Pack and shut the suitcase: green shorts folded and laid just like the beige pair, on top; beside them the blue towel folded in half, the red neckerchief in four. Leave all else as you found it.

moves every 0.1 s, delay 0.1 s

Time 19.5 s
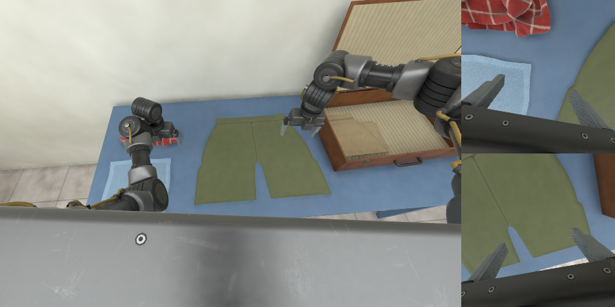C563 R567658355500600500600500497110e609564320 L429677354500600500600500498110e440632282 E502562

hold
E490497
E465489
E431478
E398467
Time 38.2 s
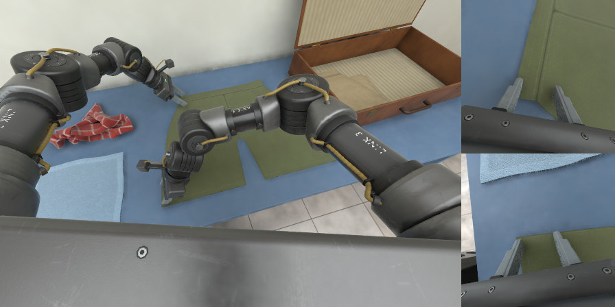C560 R446647296452587486472500596052e538573322 L449647401555582516528500404052e408565329 E503560

hold
hold
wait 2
L500502500
L500503500
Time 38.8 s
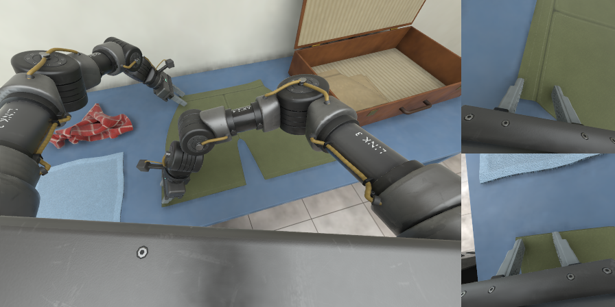C560 R446647296452587486472500596049e538573322 L449647401555582516528500404049e408566329 E503560

L500504500
L501503499
L501503499
L500503500
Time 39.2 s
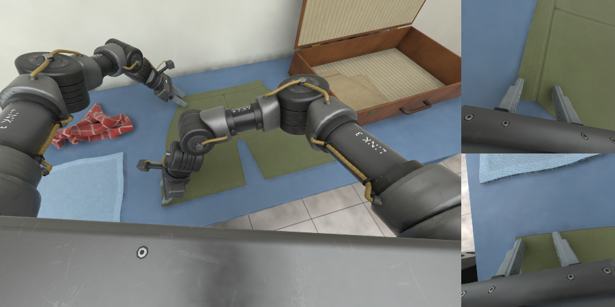C560 R446647296452587486472500596049e538573322 L449648401555582516528500404049e409566329 E503560

L500504500
L500504500
L500504499
L500504499499500500495
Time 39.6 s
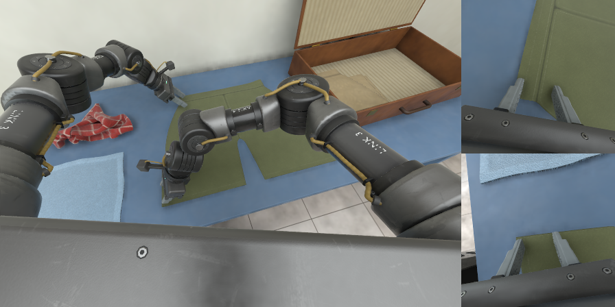C560 R446647296452587486472500596049e537573322 L449649402555582517528500404049e409567329 E503560

L500504498
L501504497499500501490
L501504496
R500500500 L501504495499500500492
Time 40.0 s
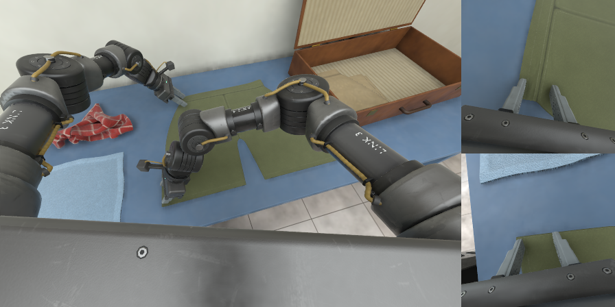C560 R446647296452587486472500596049e537573322 L449649401555582517528500404039e408567329 E503560

L501503495
L501504495499500500493
L501504495
L501504495499500501494
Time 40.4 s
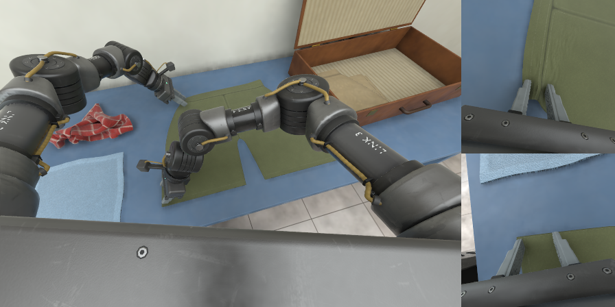C560 R446647296452587486472500596049e538573322 L450649400555582517528500404025e406567328 E503560

L501504495
L501503495499500500493
L500504495
L500504495499500500495
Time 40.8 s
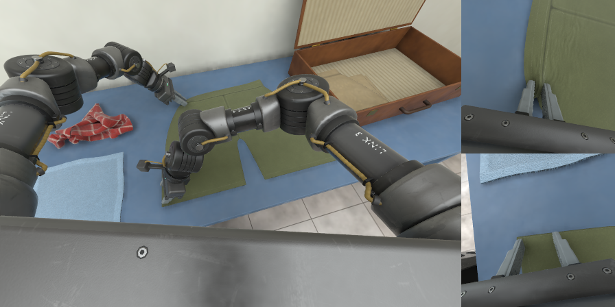C560 R446647296452587486472500596049e537573322 L450649399555582517528500404013e404567328 E503560

L500504495
L501504495499500501494
L501503495499500501494
L501504495499500500495
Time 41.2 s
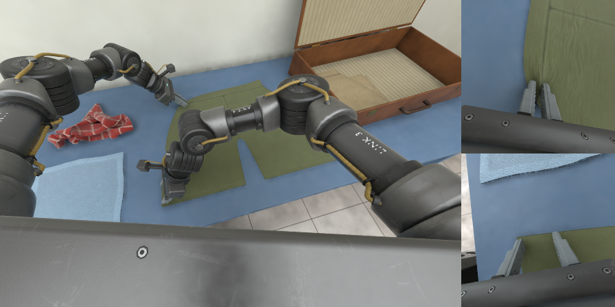C560 R446647296452587486472500596049e537573322 L450649397555582517528501404010e402566327 E503560

L500504497499500500495
L499503498499500500495
hold
hold
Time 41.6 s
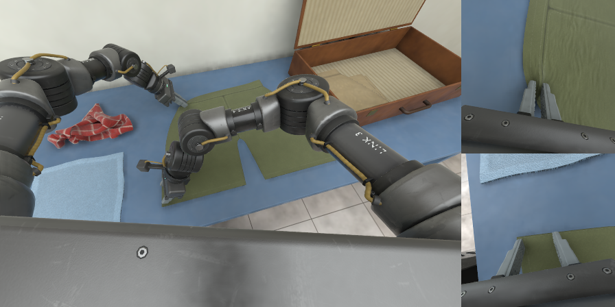C560 R446647296452587486472500596049e537573322 L451649396556582517528500404010e401567326 E503560

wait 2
R500502500
R500503500
R500503500
R500502500
R500503500
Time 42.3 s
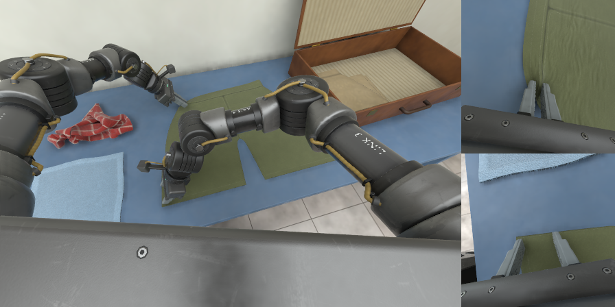C560 R446648296452587486472500596049e537574322 L451649396556581516528500404010e401567326 E503560

R500503500
R500503500
R500503500
R500503501
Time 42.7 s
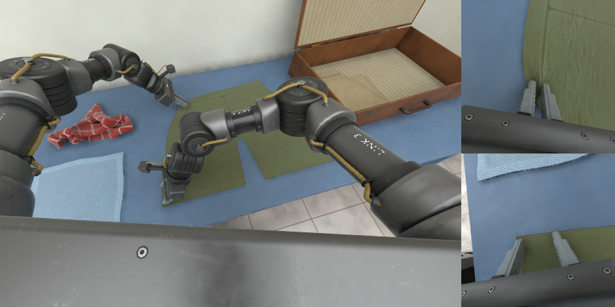C560 R446649296452587486472500596049e537574322 L451649396556581516528500404010e401567326 E503560

R500503501500500500495
R500503502
R499503503500500500490
R499503504500500499490
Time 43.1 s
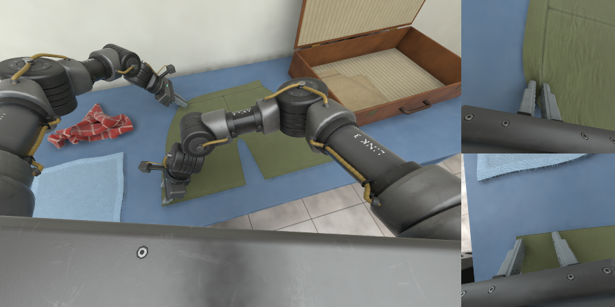C560 R446649297451586486472500596039e538575322 L450649396555582516528500404010e401567326 E503560

R499503504500500499492
R499502504
R499502504500500500494
R499503505
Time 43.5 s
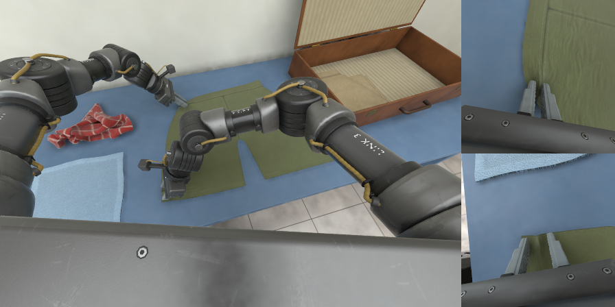C560 R446649298452587486472500596026e537574322 L450649396556582516528500404010e401567327 E503560

R499503504500500500493
R499503504
R499503504500500499494
R499502505
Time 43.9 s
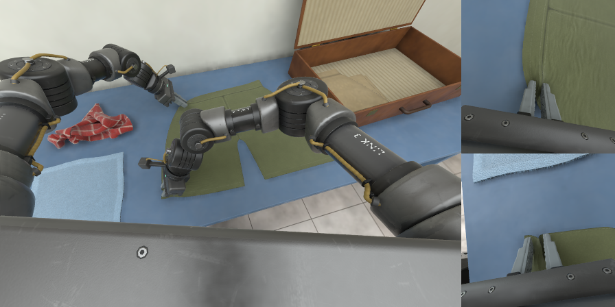C560 R445649299452586485471500596014e537574322 L450649396555582516528500404010e401567327 E503560

R499503505501500500495
R499503505
R500502504500500500495
R499503505
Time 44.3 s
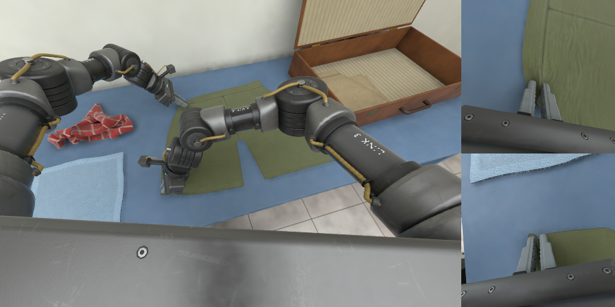C560 R445649300452586486471500596005e537574322 L450649396555582516528500404010e401567327 E503560

R499503504
hold
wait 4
R500498502 L500501499
R501494502 L500499499
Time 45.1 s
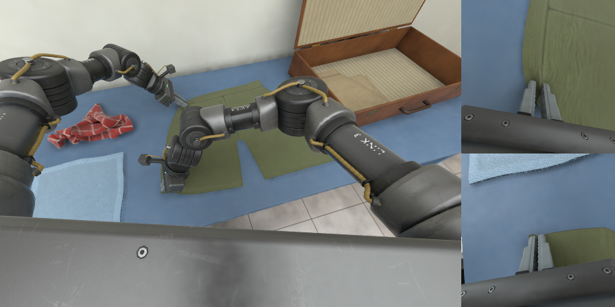C560 R445649301452586485471500596004e537574322 L450649396555582516528500404010e401567327 E503560

R501487501 L500495499500500501500
R502481500 L501490500
R503476500 L502486500
R504474501500501501500 L503485500
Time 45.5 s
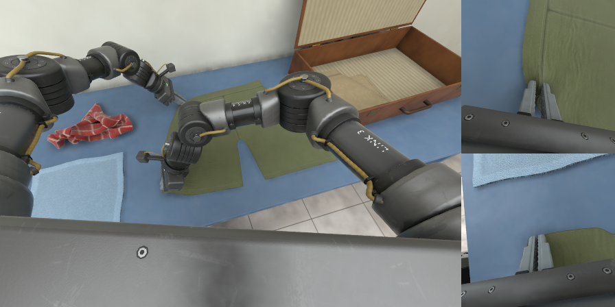C560 R445643301452586485471500596004e538569323 L451646396555582516528500404010e400564326 E503560

R504473501 L503484501
R505474501 L503484501
R507474501 L504485501
R509474502500499501500 L505485501
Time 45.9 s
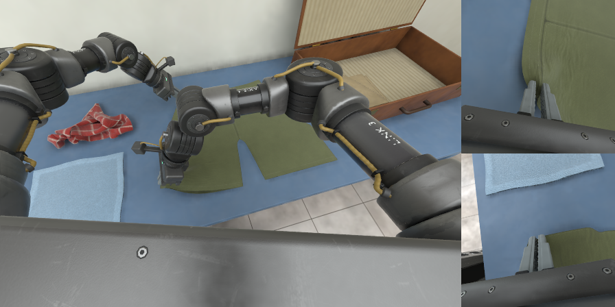C560 R447632302451586486472500596004e541563325 L452640396555582516528500404010e399561326 E503560

R510474503e514481506 L506485502
R512474503500500501500e513482505 L507486502
R513476503e516482505 L508486502
R513477503499500501500 L508486502
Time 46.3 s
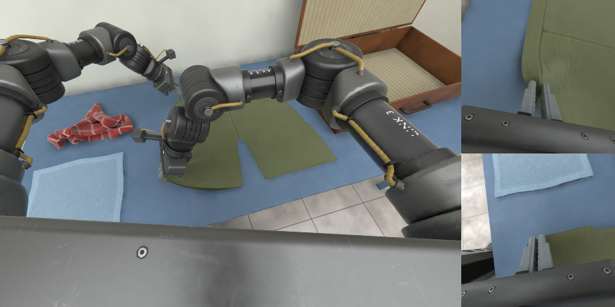C560 R451623303450585486472499596004e545557327 L454635397555582516528500404010e399558327 E503560

R514477504 L509487502
R515477504500500501500 L509487503
R516479504500500501500 L510487503
R517479504 L511487503
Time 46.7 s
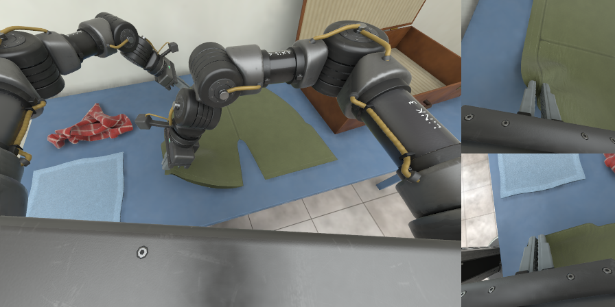C560 R457613305449585486472500596004e552551329 L458629398555582516528500404010e401555328 E503560

R518480505499500501500 L511488502
R519481505 L511489503
R520482505500500501500 L511490503
R521482505500499501500 L512490503
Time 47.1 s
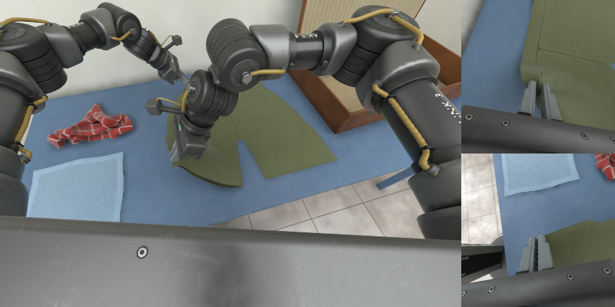C560 R465604307448584485472500596004e563545330 L463624399555582516528500404010e405552329 E503560

R521483506 L512490503
R521484505499500501500 L513490503
R522484506 L513491504
R523485506500500501500 L513492504
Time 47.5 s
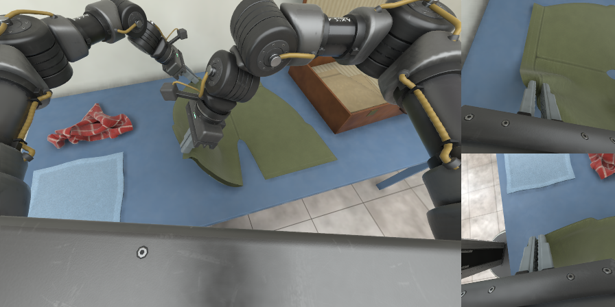C560 R474597309446583485472500596004e573542329 L468620401555582516528500404010e409550331 E503560

R523486506e528489497 L514492504
R524488506500500501500 L514493504
R524488506 L514493504
R524489507499500501500 L514494503
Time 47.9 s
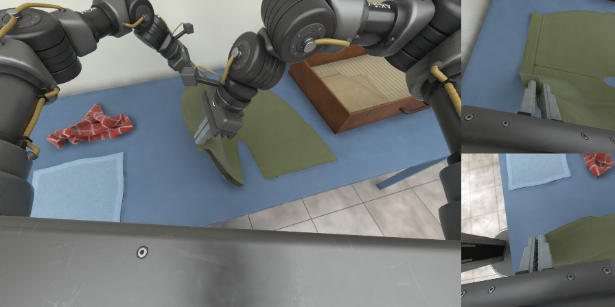C560 R483592312445582485472499596004e584538328 L473617403555582516528500404010e415549332 E503560

R525489507 L514494504
R525490506 L514495504
R525492506500499501500 L515495504
R525494507 L515496504
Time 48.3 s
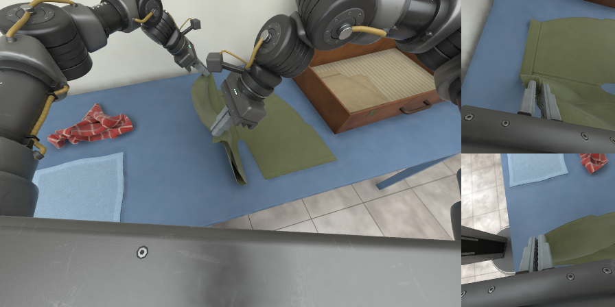C560 R492588315444582484472500596004e592537326 L478615404555582516528500404010e419548333 E503560

R526494507 L515496504
R526494507 L515497504
R526495507499500501500 L515497504
R526495507 L515497504
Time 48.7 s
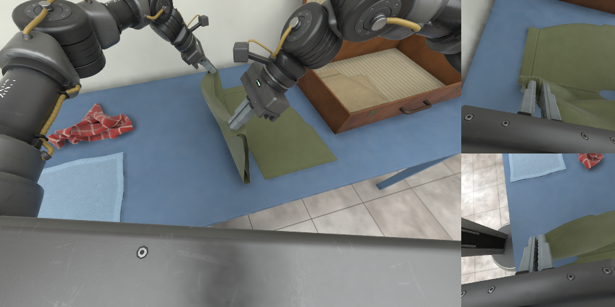C560 R502585318444581484472500596004e603537322 L484614406555582516528500404010e426547334 E503560

R524497507 L513498504
R521497505 L512498503
R515499504500500500500 L509499502
R510499503 L506499502
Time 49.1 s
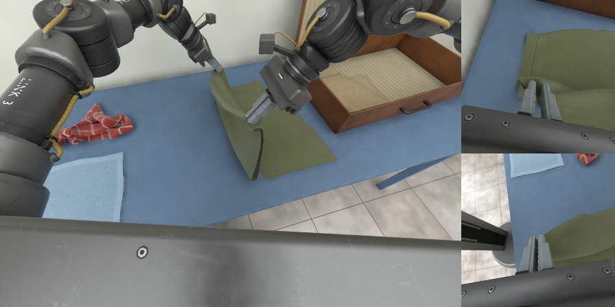C560 R513584321443580483472500596004e613537317 L490613408555582516528500404010e435547335 E503560

R505500501
R502499500
hold
hold
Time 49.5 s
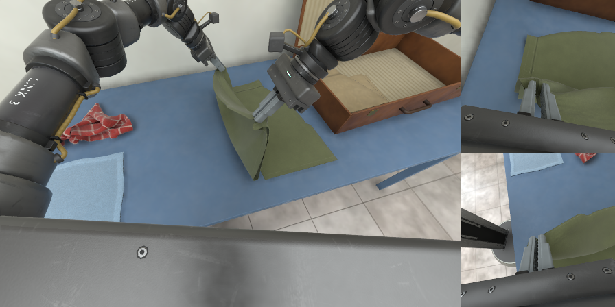C560 R515584322443580483472500596004e614537316 L491613408555582516528500404010e437547335 E503560

hold
R500500500
hold
hold
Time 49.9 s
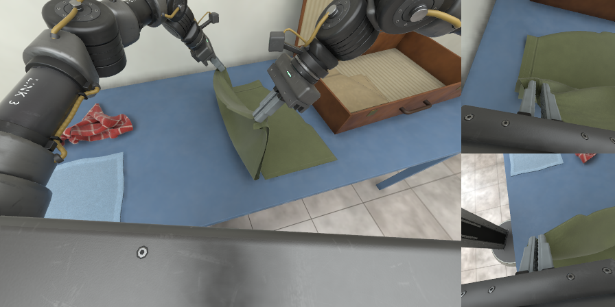C560 R515584322443580483472500596004e614537316 L491613408555582516528500404010e437547335 E503560

hold
hold
hold
hold
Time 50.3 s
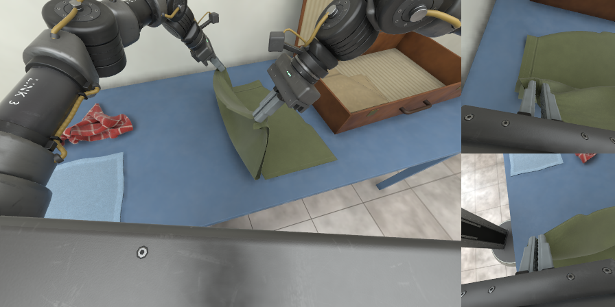C560 R515584322443580483472500596004e614537316 L491613408555582516528500404010e437547335 E503560

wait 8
R499500500 L498500500 B500500499
B500500497
R498500500 L497500499 B500500495
L497500499 B500500494
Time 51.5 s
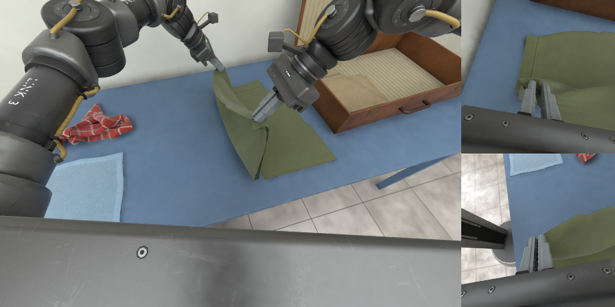C560 R515584322443580483472500596004e614537317 L491613408555582516528500404010e436547335 E503560

R498499500500499501500 L495499500500499500500 B500500492
R496499500 L493499499 B500500491
R495500500500498500500e496495502 L491500499500498500500 B500500489
R494500500e494496503 L488500499 B500500488
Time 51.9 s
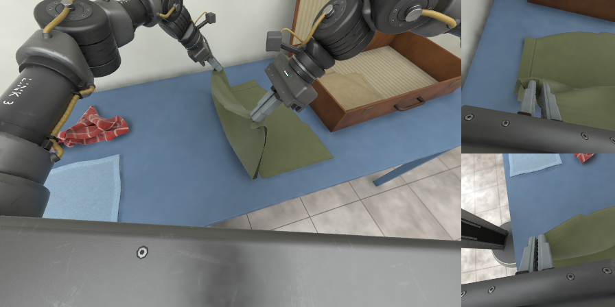C560 R513584322442580482471500596004e613537317 L488613408554582517529500404010e433547335 E503560

R493499501500498500500e493496503 L487500499500498500500 B500500486
R492499501500498500500e491500505 L485499499500498501500 B500500485
R491499501500497500500e490500506 L484499498499497500500 B500500484
R490500500500497500500e489500506 L481499498500497500500 B500500483
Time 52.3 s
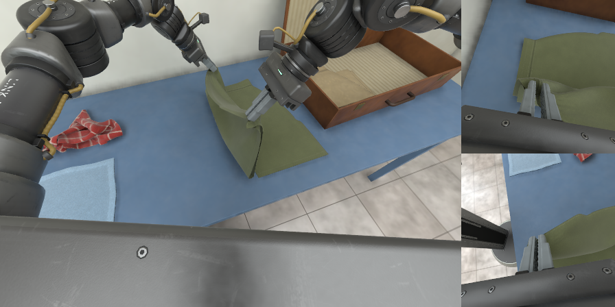C560 R511584322443580481468500595004e610536319 L483613407553583518532500405010e427547334 E503560

R488500500500497500500e488499506 L478500498500497500500 B500500482
R487500501501497500500e488498506 L478500497500497500500 B500500481
R487500501500496500500e486497506 L477500497500496500500 B500500479
R487499500500496500500 L476500496500496500500e472498494 B500500478
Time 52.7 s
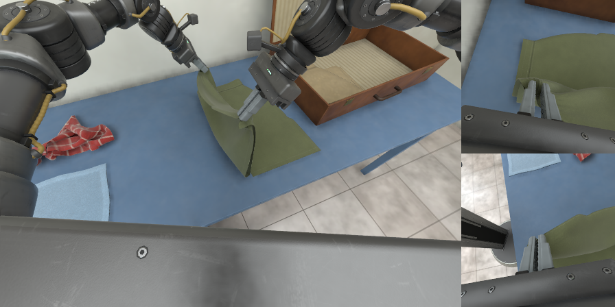C560 R505584323444580478463500593004e604536321 L473613406552582521538500407010e415547332 E503560

R486499500500496500500 L474499496500496500500 B500500477
R485499500500496500500 L472499495500496500500 B500500477
R484500500500496500500 L471500494500496500500 B500500476
R483500500500496500500 L470500493500496500500 B500500476
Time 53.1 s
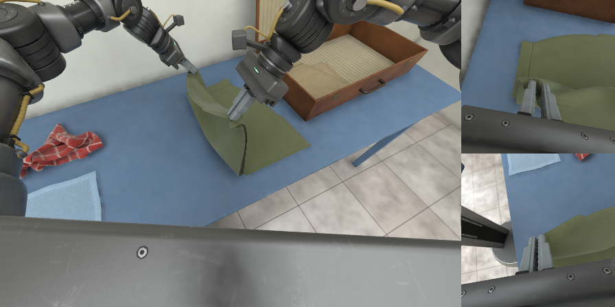C560 R499584323446580474457500590004e597535324 L462613404551582524543500410010e404547329 E503560

R483500499500495500500 L470499493500496500500 B500500475
R483500499500495500500 L469500492500495500500 B500500475
R483499498500495500500 L468500492500495500500 B500500474
R483499498500495501500 L469500491500495500500 B500500474
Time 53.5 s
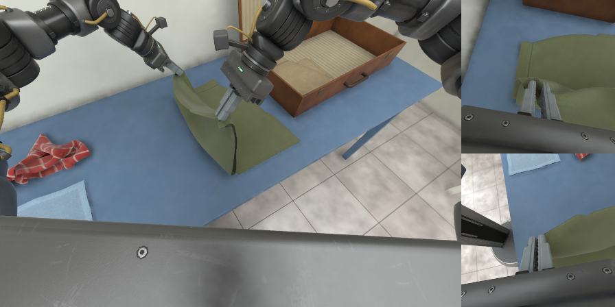C560 R492584322448580470451500587004e588534326 L449613401549582528549500413010e392548324 E503560

R482499498501495501500 L468500490500495500500 B500500473
R482500498501495500500 L468500489500495500500 B500500474
R482500497500495500500 L468499489500495500500 B500500474
R481500496500495500500 L467499488500495500500 B500500474
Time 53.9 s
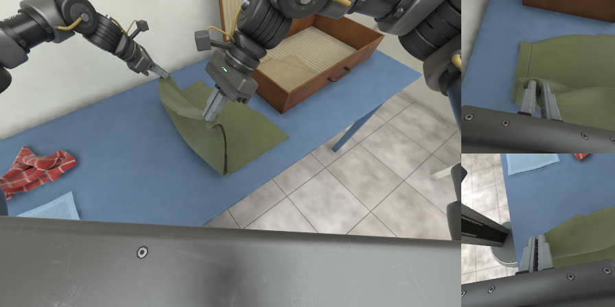C560 R485584322450580468445499584004e581533328 L438613397547582531555500416010e383549318 E503560

R482499496500495500500 L468500488500495500500 B500500474
R482499497500495500500 L469500488500495500500 B500500475
R482500496500495500500 L469499487500495500500e477499481 B500500475
R483500495500495500500 L470499486500495500500e478496479 B500500476
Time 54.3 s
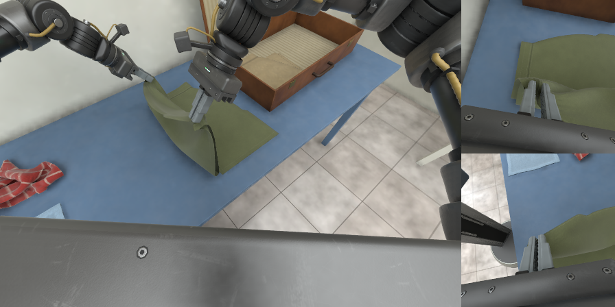C560 R478584320452580464439500580004e572532329 L425613392545582534561500420010e373549310 E503560

R483499495500495500500 L470500486500495500500 B500500476
R484499496500495500500 L471500485499495500500 B500500477
R484499496500495500500 L472499485500495500500 B500500477
R484500495500496500500 L474500485500495500500 B500500479
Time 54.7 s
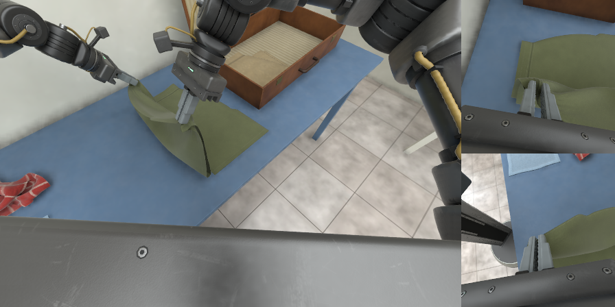C560 R471583318455580460434500575004e563530329 L413612386542583537566500425010e364548301 E503560

R485500494500496500500 L474500486500496500500 B500500480
R486500494501496500500 L475500486500496500500 B500500481
R486500495500496500500 L477500486500496500500 B500500481
R487499495500496500500 L479500486500496500500 B500500483
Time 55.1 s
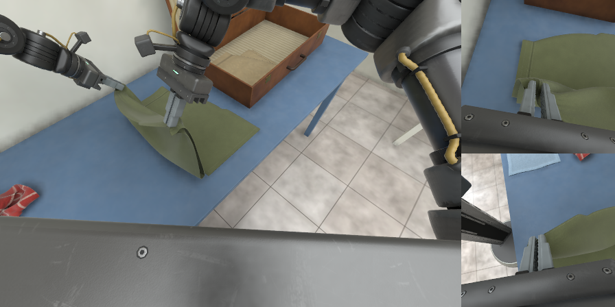C560 R465583316458580458429500571004e556529328 L402612380540582540571500429010e358548293 E503560

R488499495500496501500 L480499487500496500500 B500500484
R489500495500496500500 L481499487500497500500 B500500486
R490500495500497500500 L482499488500497500500 B500500487
R491500495500497500500 L484500489500497500500 B500500488
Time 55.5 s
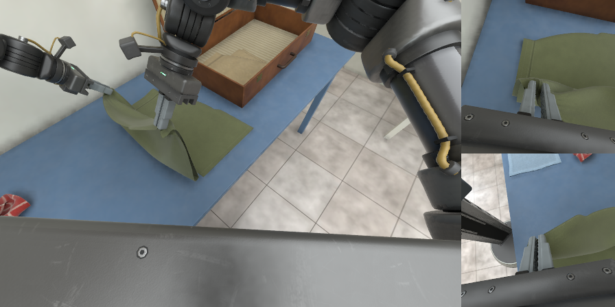C560 R459583314460580455425500566004e548527326 L393612374538582542575500433010e353549285 E503560

R492500496 L486500490500497500500 B500500489
R493499496500498500500 L488500491500498500500 B500500491
R493499497500498500500 L489499492500498500500 B500500493
R494499497500498500500 L490499492500498500500 B500500495
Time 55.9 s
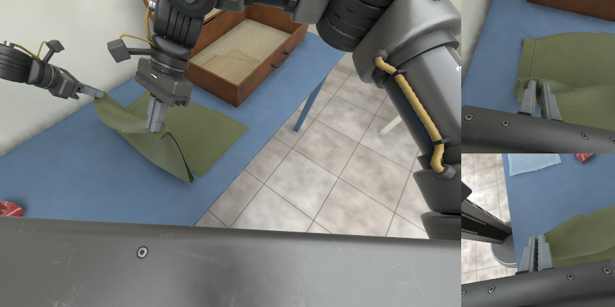C560 R456583312461580454423500564004e544527325 L388612370536582544577500436010e350549280 E503560

R495500497500498500500 L492500493 B500500496
R496500498 L493500495500499500500
R497500499500499500500 L495500497500499500500
R498499499 L497500497
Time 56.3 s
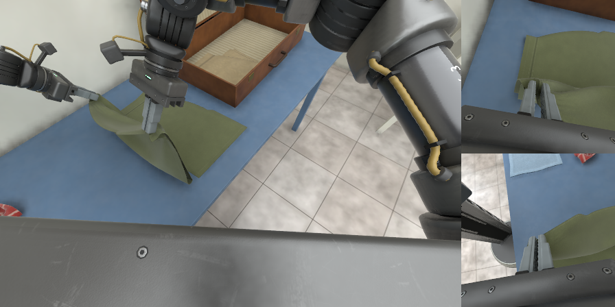C560 R454583312462580453422500563004e542526324 L385612368536582544578500438010e349549277 E503560

R499499499 L498500498
L498499498
R500500499
R500500499500499500500
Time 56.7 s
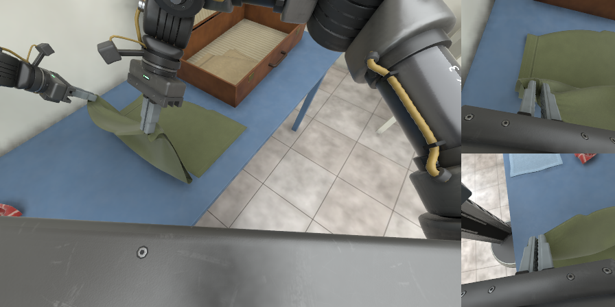C560 R454583311463580453422500562004e541526324 L384612368535582544578500438010e349549276 E503560

hold
L500500500500499500500
hold
hold
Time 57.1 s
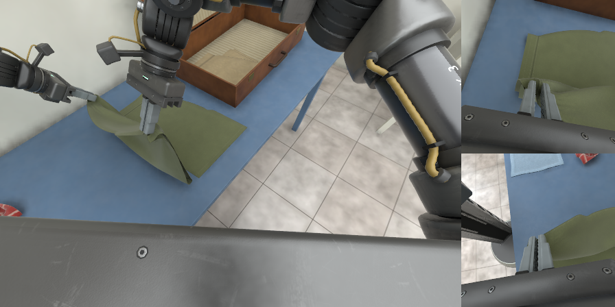C560 R453583311463580453421500562004e541526324 L384612368535582544579500438010e349549276 E503560

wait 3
R503500502499501501500 L502500501499500501500
R506501506498502502500 L503500503498500502500
R510502510496503504500 L506500506496500504500
R512502513495503505500 L507501508494500505500
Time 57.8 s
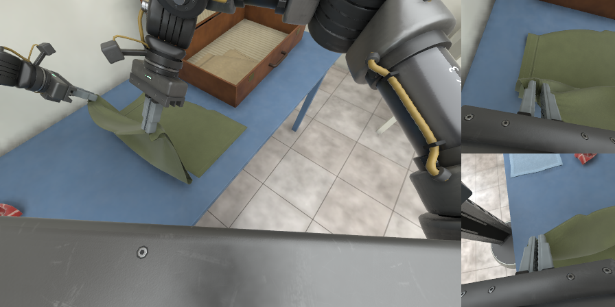C560 R455584313461579452422500563004e544528325 L385612368534584543579500439010e350548279 E503560

R515504517494504506500 L509502509493500506500
R516505519493505506500 L509502510492501507500
R517506519493506507500 L509502510492501507500
R517506518493506507500 L509502510492500507500
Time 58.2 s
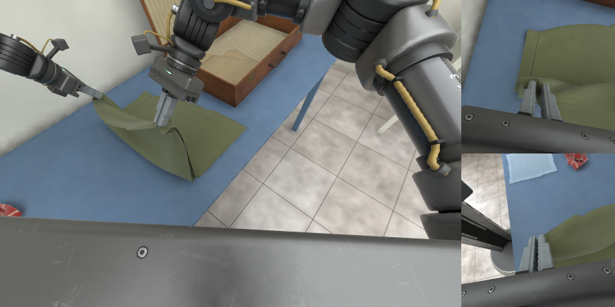C560 R460585320452570448427500568004e555536328 L388613372527590534578500438010e357546291 E503560

R517507518493506507500 L509503509492500507500
R516507518493506507500 L509503509492500507500e523489529
R515508519495506506500 L508503510493500506500e524487527
R516509519496505504500 L508504510494500505500e522489523
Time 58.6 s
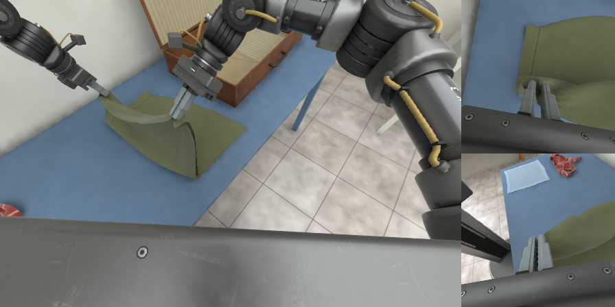C560 R467588327441560446433500574004e565545330 L391615376518596523578500438010e366542303 E503560

R516511519498505502500 L508504510496500503500e519494519
R516511518499505502500 L508505509497500502500e517496516
R515513518499506501500 L508506509498500502500e517495515
R516515519499506501500 L508507510498500503500
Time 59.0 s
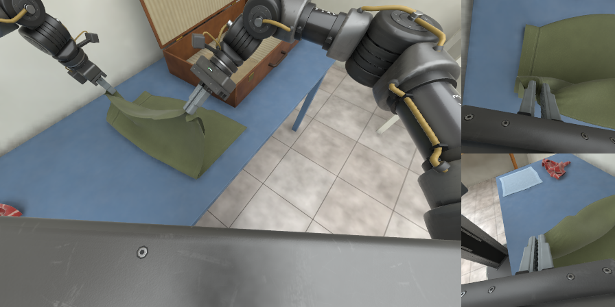C560 R472592334435556448437500578004e569548330 L394616380515597518578500438010e371541309 E503560

R516515519500505501500 L509507510498500502500
R516516518500505501500 L508508509498500502500
R514517517499506501500 L507509509498500502500
R513517517499506501500 L507509509498500502500
